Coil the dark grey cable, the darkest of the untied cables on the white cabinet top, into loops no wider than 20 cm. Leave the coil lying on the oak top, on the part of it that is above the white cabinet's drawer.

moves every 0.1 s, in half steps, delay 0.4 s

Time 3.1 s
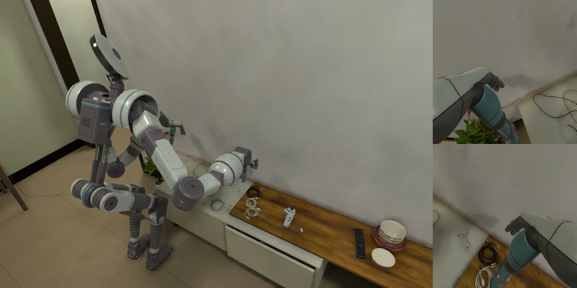C534 R524776577500600500551499586119t521486652i530630654m506630655e451702460 L404760666499600500449500414119t521513652i530370654m506370654e306771605

hold
Ri499500500m500498500
Ri497500500m500476498
Ri494500500m501446482
Ri493500499m502434454
Rm502453449
Rm502481464
Rm501495486
Rm500498492
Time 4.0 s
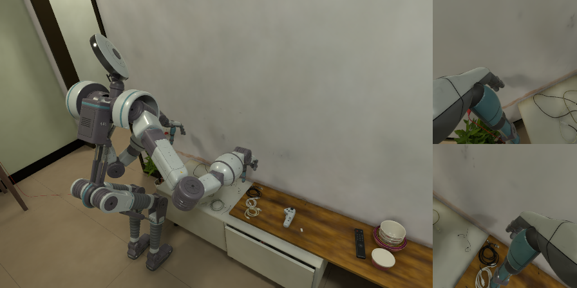C534 R525776577500600500551499586101t521486652i525629653m506587644e451702460 L404760666499600500449500414119t521513652i530370654m506370654e306771605

Ri499499500m500500494
R490502503t500503501i499496500 L498498502500504500500e493500512
R476506509t500507501i500494500 L496494502500510500500e482500531
R451512515t500510501i500494499 L490490505500518500500e467498558
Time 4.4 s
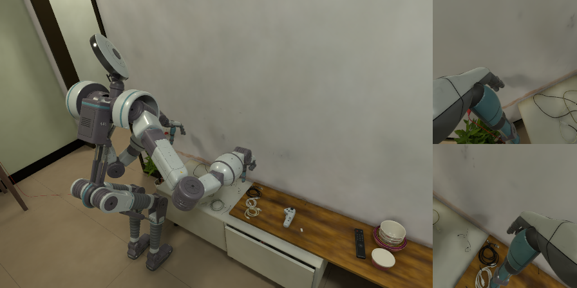C534 R525776577500600501551499586083t521486652i522626654m508554598e451702460 L404760666499600500449500414119t521513652i530370654m506370654e306771605

R431518522t500511501i500493499 L485486509500526500500e452494584
R412522527t500510500i500492499 L483484511500532500500e443490599
R404524531t500510500i500491500 L483482511498534498500e447486589
R400524531t500511500i500490496 L481480511498536498500e456486568
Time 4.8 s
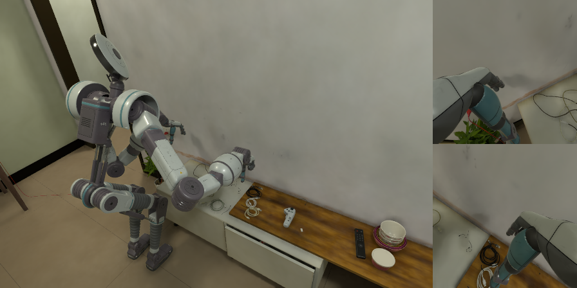C534 R521777579500600501551499586074t522492653i521618656m508555593e449703460 L404759667499600500445500417119t521513652i530370654m506370654e302770611

R400524531t500509498i501490490 L481480511498536500500e463486554
R400524531t500510492i502490485 L481480511498536500500
R400526533t502510486i503491485 L481482511498538500500
R400526531t502510482i502492491 L481480513500538500500
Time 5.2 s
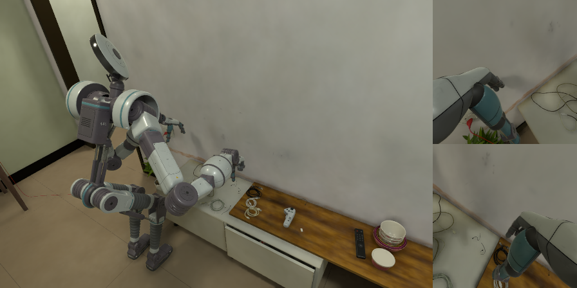C534 R505781583500600500551499586058t522503653i521608655m508555593e442710459 L401756669499600501430500429119t521513652i530370654m506370654e293769626

R400524531t502507487i502491496 L481480513498536500500
R398524531t501508493i501494499 L481482513498536500500
R398526533t500509499i501495500 L481482513498536498500
R400526533t500502502i500499500 L481482511498536498500
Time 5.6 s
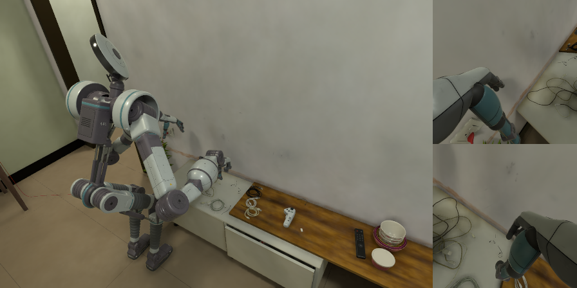C534 R484786590501600500551499586036t522518646i524593639m508555593e430720461 L397752671499600501413500451119t521513652i530370654m506370654e286765637

R400524531t500501500i501495498m500500498 L483482511498534500500
R400526531t500499499i500499500m500499500 L485486509500528500500
R400528531t500503499m500500501 L490490507500518500500
R404536531t500503499i500498500m500500501 L494496504498510500500
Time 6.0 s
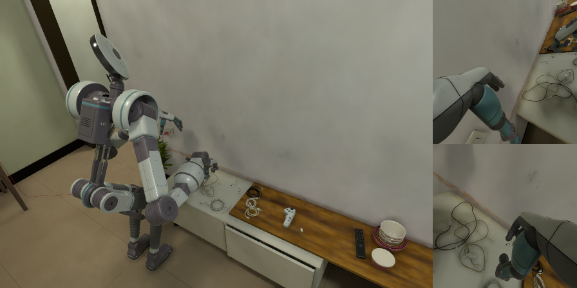C534 R460792598501600501551499586020t524530634i526584635m508555593e411733465 L393747674500600500402500479119t521513652i530370654m506370654e279760650

R408546529t500510497i501491497m500500497 L498498502
R415558526t500502500i500501500m500500501
R421568524t500500501m500500501
R427570522i499505502e443512525
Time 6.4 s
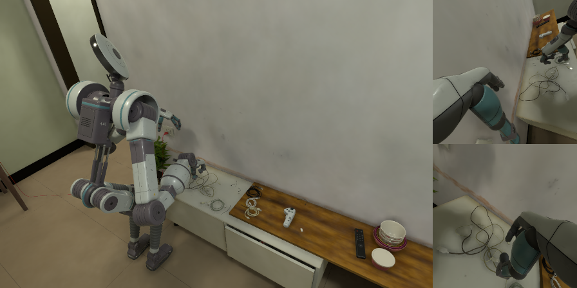C534 R441797603501600500551499586018t524530633i526583635m508554592e397739469 L390745675500600501400500496119t521513652i530370654m506370654e277757655

R433566523e479510517
R445556517e506508508
R459542510e520506503
R476524505500500502500e520504501
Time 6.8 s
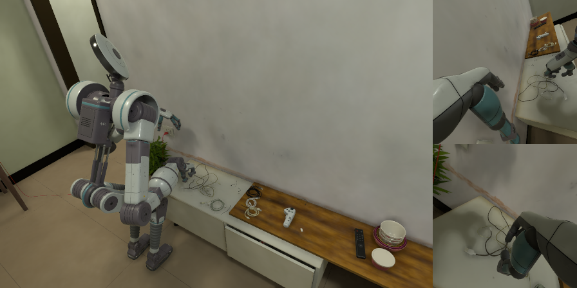C534 R421811610500600500551500586014t524534633i526582635m508554593e376744477 L390744675500600500400500497119t521513652i530370654m506370654e276757655

Re514500501
hold
hold
hold
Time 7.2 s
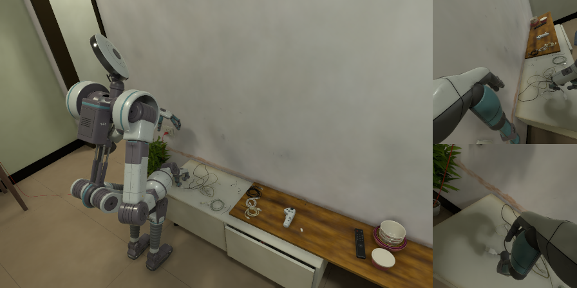C534 R410822613500600500551500586015t524534633i526583635m508554593e378746478 L390744675500600500400500497119t521513652i530370654m506370654e277757656

R498508504500498500500
R494522508500496500500
R489536509500496500500
R489542509500496500500
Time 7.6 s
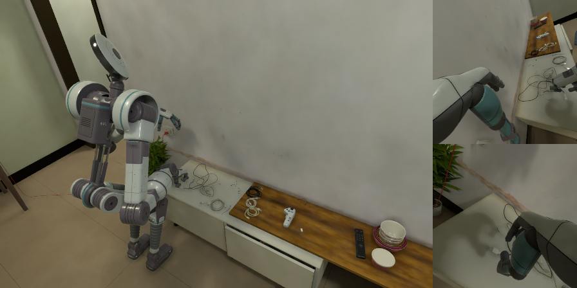C534 R410822613500600500551500586015t524534633i526583635m508554593e379745478 L390744675500600500400500497119t521513652i530370654m506370654e276757655

R494540506500496500500
R498530502
R500518500
R500508500
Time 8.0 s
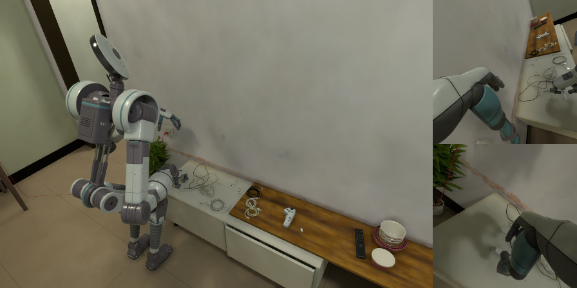C534 R408828615500600500549500587015t524533633i526583635m508554593e379747481 L390744675500600500400500497119t521513652i530370654m506370654e276757655

R500502500
R500502500
hold
hold
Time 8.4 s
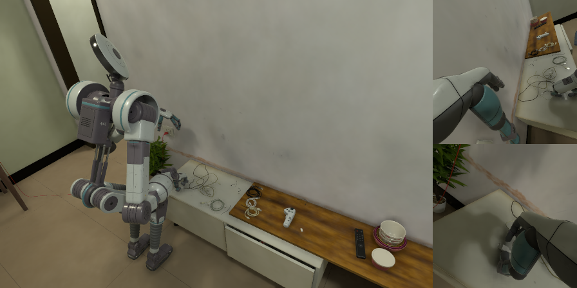C534 R408833615500600500548500588015t524533633i526583635m508554593e379748482 L390744675500600500400500497119t521513652i530370654m506370654e276757655

hold
hold
R500502500
hold
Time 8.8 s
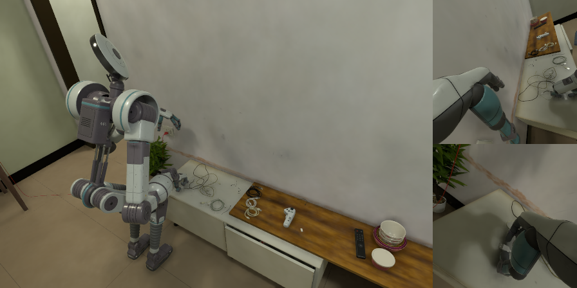C534 R408834615500600500548500588015t524533633i526583635m508554593e379748482 L390744675500600500400500497119t521513652i530370654m506370654e276757655

R500502500
R500502500
hold
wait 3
R500502500
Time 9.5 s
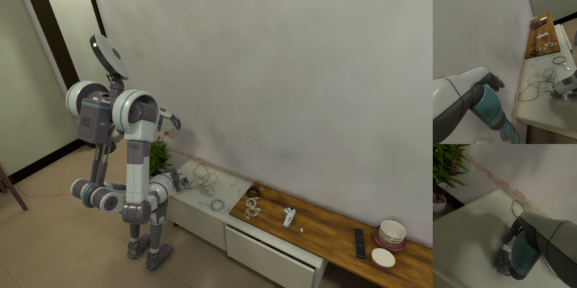C534 R408834615500600500548500588015t524533633i526583635m508554593e379748482 L390744675500600500400500497119t521513652i530370654m506370654e276757655

hold
R500502500
hold
hold
R500502500
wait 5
Rt500502500i500498500
Rt500505500i501495500
hold
R500502500i501496501
Ri500496501
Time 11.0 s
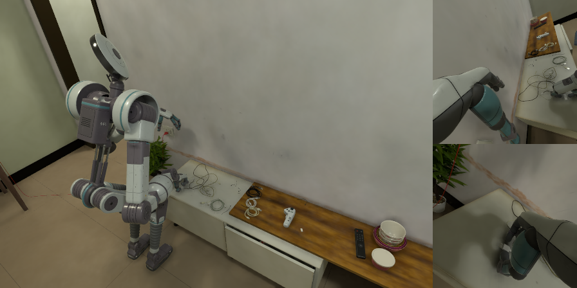C534 R408834615500600500548500588014t524534633i526582635m508554593e379748482 L390744675500600500400500497119t521513652i530370654m506370654e276757655

Rt500501500i500496501
Rt500502500i500495500
Rt500504500i501495500
Rt500504500i501495500
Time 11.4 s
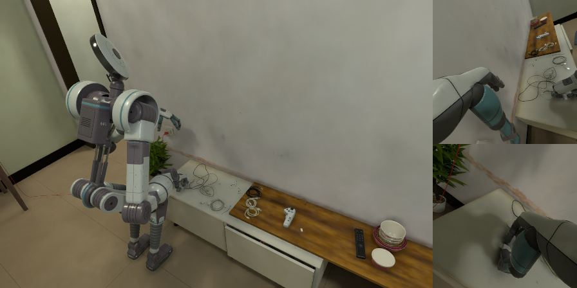C534 R408834615500600500548500588006t524538633i527576635m508554593e379748482 L390744675500600500400500497119t521513652i530370654m506370654e276757655

Rt500501499i500499500
Rt500504497i500497498m500500497
Rt501506496i501495496m500499496
Ri501495497m500500496
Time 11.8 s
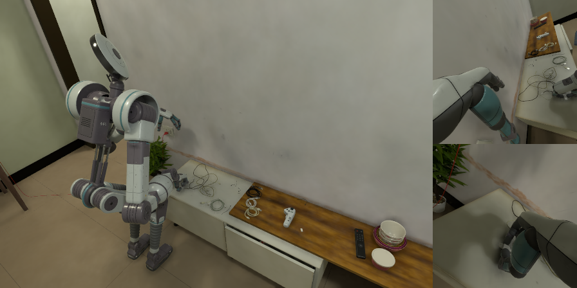C534 R408834615500600500548500588002t524540634i527572635m508554593e379748482 L390744675500600500400500497119t521513652i530370654m506370654e276757655

Rt501507498i501493498m500500496
Rm500500496
Rm500500496
Ri501494497m500500496
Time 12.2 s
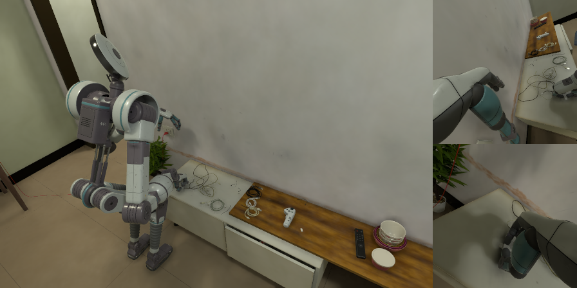C534 R408835615500600500548500588002t524541632i527572635m508554589e379748482 L390744675500600500400500497119t521513652i530370654m506370654e276757655

R500498500
R500486500m500500496
R502472500
R506452502
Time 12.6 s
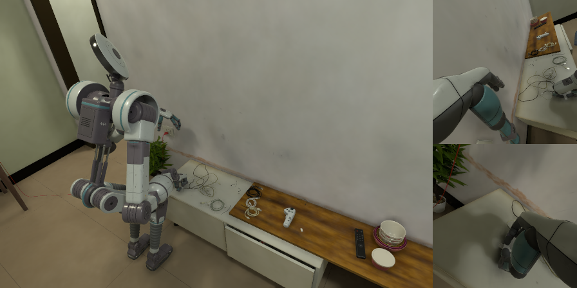C534 R408834615500600500548500588002t524541633i527571635m509554585e379748482 L390744675500600500400500497119t521513652i530370654m506370654e276757655

R514436509m500501498
R525422515
R533418520
R533424522
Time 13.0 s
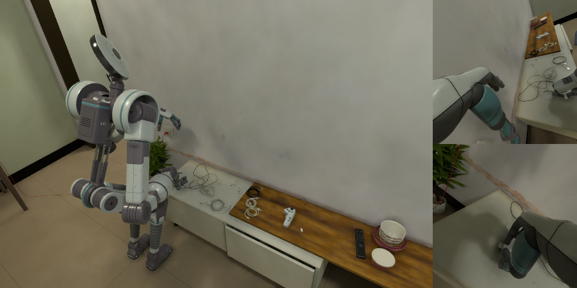C534 R408829615500600500548500588002t524541633i527571635m509554580e380747481 L390744675500600500400500497119t521513652i530370654m506370654e276757655

R527436517
R519452513e529508512
R514468509
R508484504
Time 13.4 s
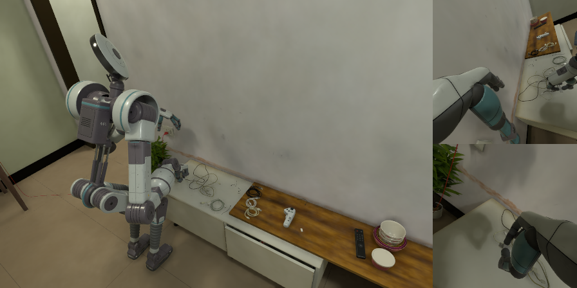C534 R414812619500600500548500588002t524541633i527571635m509555579e386748482 L390744675500600500400500497119t521513652i530370654m506370654e276757655

hold
R500500500
hold
R502498500500498500500
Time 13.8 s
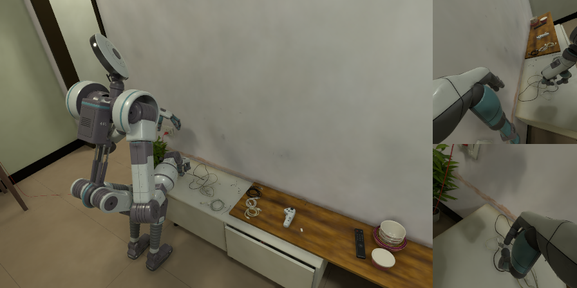C534 R417805621500600500548500588002t524541633i527571635m509555579e390750483 L390744675500600500400500497119t521513652i530370654m506370654e276757655

R508488504502488498500
R515476511504480498500
R527458519504476498500
R539440528506478498500
R550418535506476498500
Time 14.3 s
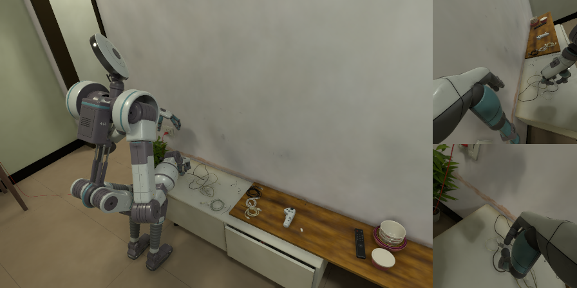C534 R418804621500600500547500588002t524541633i527571635m509555579e391750483 L390744675500600500400500497119t521513652i530370654m506370654e276757655

R560402537506472498500
R566386537508470500500
R566376534508468500500
R563370525508468500500
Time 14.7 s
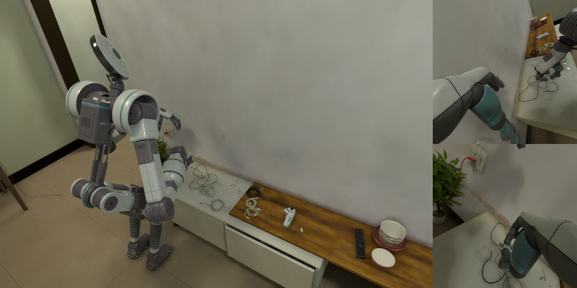C534 R424794626502600504531495595002t524541633i527571635m509555579e408748483 L390744675500600500400500497119t521513652i530370654m506370654e276757655

R557368517508468502500
R556368509510468503500
R558370505510468503500
R558370503508470502500e602390501
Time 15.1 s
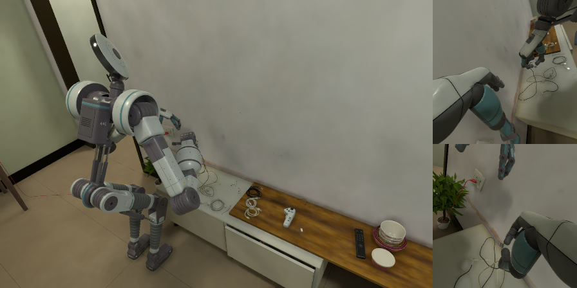C534 R439766634502599510506489599002t524541633i527571635m509555579e448738491 L390744675500600500400500497119t521513652i530370654m506370654e276757655

R556370501508472502500e582398504
R550370501508476504500e566410505
R542370500506478504500e556424511
R532370500504482502500
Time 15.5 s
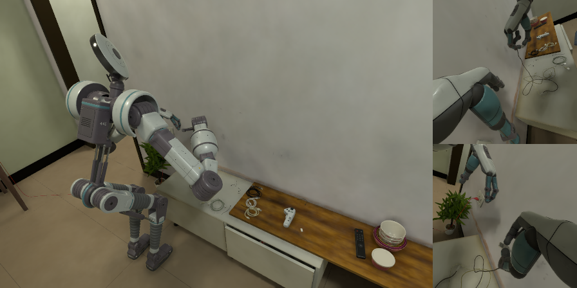C534 R450739635498599516484483597002t524541633i527571635m509555579e474715492 L390744675500600500400500497119t521513652i530370654m506370654e276757655

R524370501504488502500
R512370501502492502500
R506370500
R502370502500498500500
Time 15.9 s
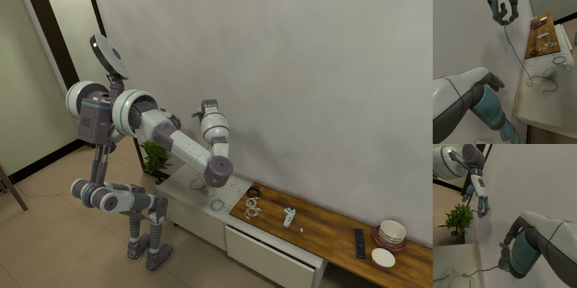C534 R459711635494598520468479592002t524541633i527571635m509555579e486698494 L390744675500600500400500497119t521513652i530370654m506370654e276757655

R500372502502498498500
R500376500502498496500
R500382500502496494500
R498384500505494488500
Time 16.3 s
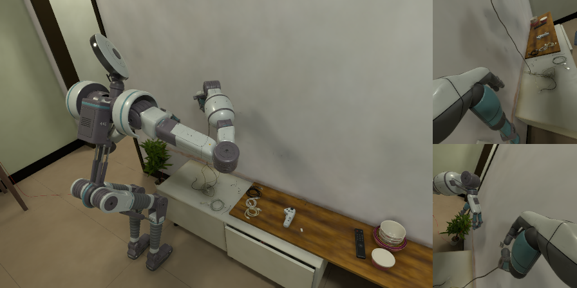C534 R460684635493598520465478591002t524541633i527571635m509555579e496679499 L390744675500600500400500497119t521513652i530370654m506370654e276757655

R496386500509494484500e481346477
R496384500509494478500e479378489
R496382500509494474500
R498374502510498470500
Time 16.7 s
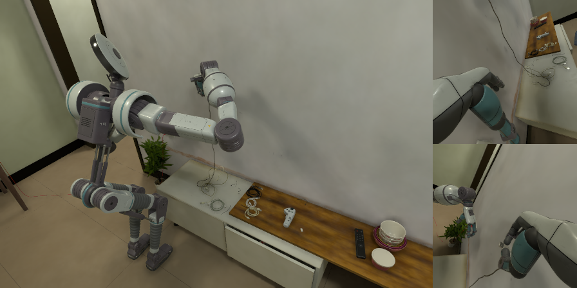C534 R460658635498598522461479590002t524541633i527571635m509555579e498645496 L390744675500600500400500497119t521513652i530370654m506370654e276757655

R494372500510502468500
R492372500508504466500
R492374500506506466500
R494374502504506466500
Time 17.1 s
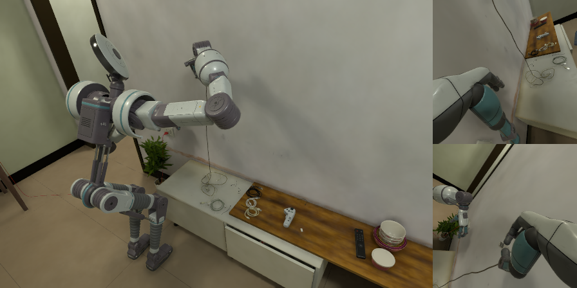C534 R460632635515595528454481587002t524541633i527571635m509555579e492619494 L390744675500600500400500497119t521513652i530370654m506370654e277757655

R496374502502506466500
R500374498498508464500
R509374488496510464500
R523378475494510464500
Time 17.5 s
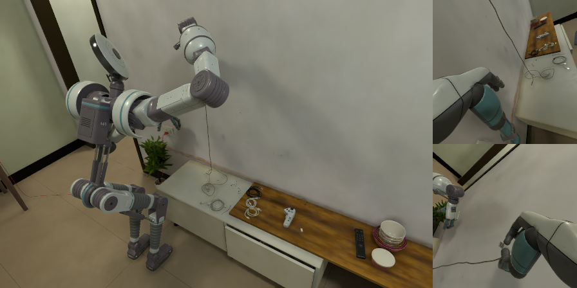C534 R460605635539587531454489588002t524541633i527571635m509555579e481595493 L390744675500600500400500497119t521513652i530370654m506370654e277757655

R540384460492508466500e444448495
R557398447490508465500
R567414435488510465500
R574438430484510467500
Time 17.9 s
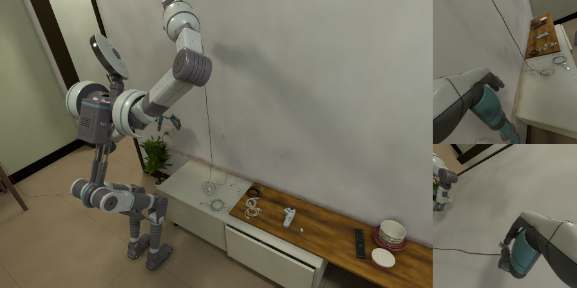C534 R462578633562574526458503591002t524541633i527571635m509555579e467576495 L390744676500600500400500497119t521513652i530370654m506370654e277757655

R576462430482510467500
R578484430480512469500
R578498430478512469500
R578504430475512471500
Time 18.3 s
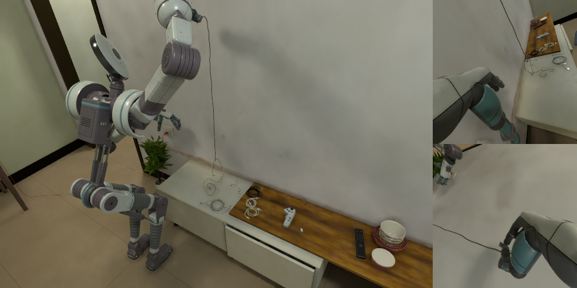C534 R476558619579559516466520592002t524541633i527571635m509555579e460572492 L390744675500600500400500497119t521513652i530370654m506370654e276757655

R578508430473512473500
R578508430473512473500
R578508430471512470500
R578510430472512468500e501528472
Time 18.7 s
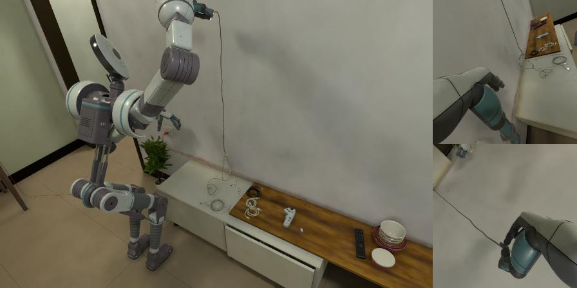C534 R493555604591542502479540589002t524541633i527571635m509555579e460576487 L390744675500600500400500497119t521513652i530370654m506370654e276757655

R578512430472512466500
R578512428472512464500
R580512430470510464500
R582512430468508462500
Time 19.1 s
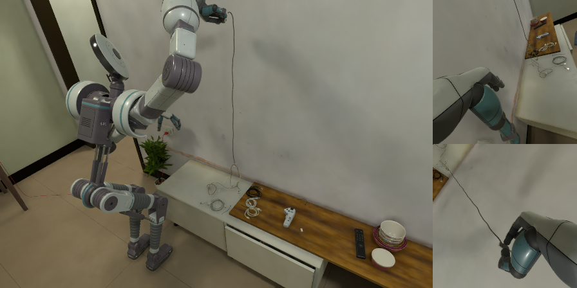C534 R510555589597521489496559581002t524541633i527571635m509555579e461582481 L390744675500600500400500497119t521513652i530370654m506370654e276757655

R582514428466506462500
R580512428464506464500e512578459
R576512430464504464500e492568454
R576510430462504466500e481562449
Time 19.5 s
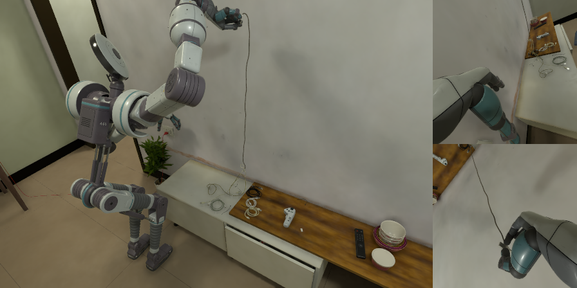C534 R526555573598492481519573566002t524541633i527571635m509555579e465594474 L390744675500600500400500497119t521513652i530370654m506370654e276757655

R576512428458504466500e471556448
R582512426456504468500
R582512426452506467500
R582510426450508467500
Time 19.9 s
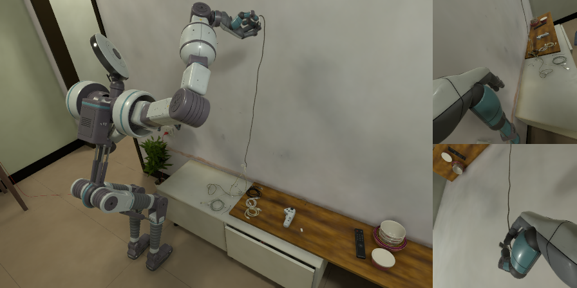C534 R543556557591462484541579545002t524541633i527571635m509555579e465609465 L390744675500600500400500497119t521513652i530370654m506370654e276757655

R580510426448510469500e450508465
R582510426447514471500e463506476
R584510426445516471500e475502485
R584510426445518473500e486502491
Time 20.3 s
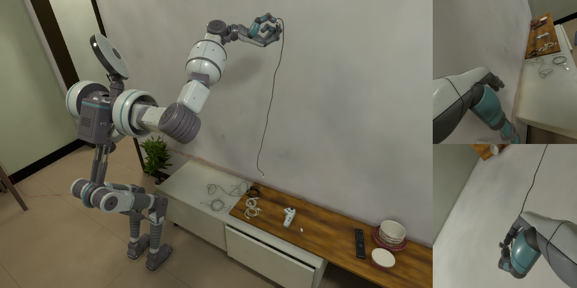C534 R559556542578438497562577515002t524541633i527571635m509555579e454615455 L390744675500600500400500497119t521513652i530370654m506370654e276757655

R582508426445520473500e500508498
R580506428447524477500e510508503
R578506430447526481500e516506507
R569506438451526485500
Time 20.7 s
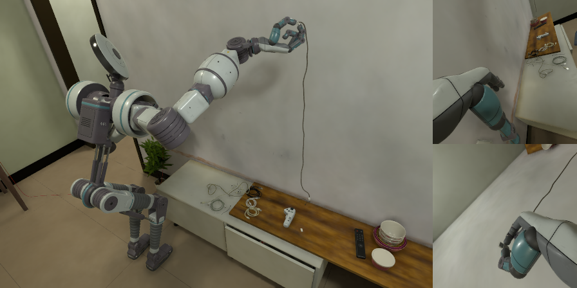C534 R574556528566426513575564484002t524541633i527571635m509555579e448616451 L390744675500600500400500497119t521513652i530370654m506370654e276757655

R559506449454524490500
R544502464458522496500i501493496
R527502477462522500500
R513500489472518501500
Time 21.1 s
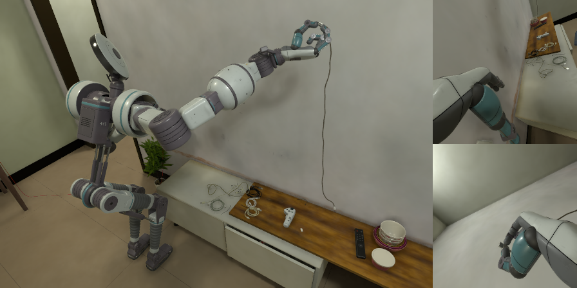C534 R592556511557425533577535447002t524541633i527571635m509555579e450617452 L390744675500600500400500497119t521513652i530370654m506370654e276757655

R506500496
hold
hold
hold
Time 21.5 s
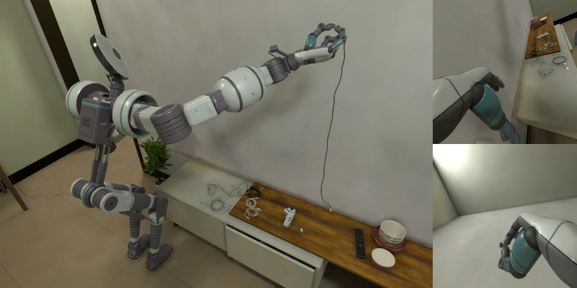C534 R598556505561434543568516428002t524541633i527571635m509555579e450611454 L390744675500600500400500497119t521513652i530370654m506370654e276757655

hold
hold
R498500502
hold
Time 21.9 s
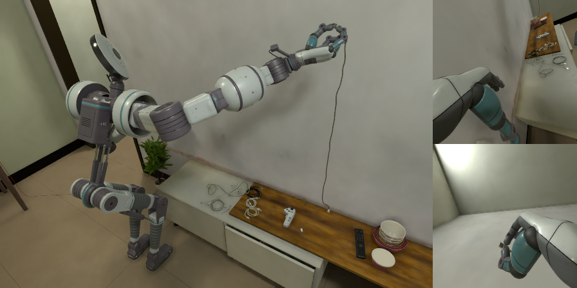C534 R599556505562435544567516428002t524541633i527571635m509555579e450610454 L390744675500600500400500497119t521513652i530370654m506370654e276757655

hold
hold
hold
hold
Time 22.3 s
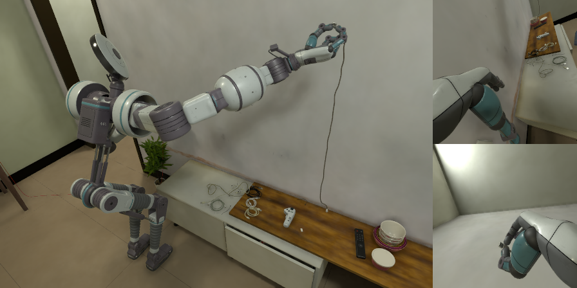C534 R599556505562435543567516428002t524541633i527571635m509555579e450610454 L390744675500600500400500497119t521513652i530370654m506370654e276757655

hold
R500508502e492480508 L500510500e489498515
R502522502498500500500e483460519 L500524500e476502529
R502536506e480458529 L498538500e474512533
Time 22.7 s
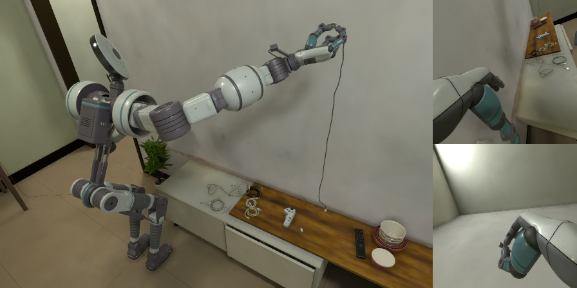C534 R599556505562435543567516428002t524541633i527571635m509555579e450610454 L390744675500600500400500497119t521513652i530370654m506370654e276757655

R500546504e480470531 L498548500e474520529
R502558502500500502500e484482531 L500558498498502500500e473524523
R502554500e489492527 L500554500e479526519
R500544500e491500526 L500546500500500500500e485528517
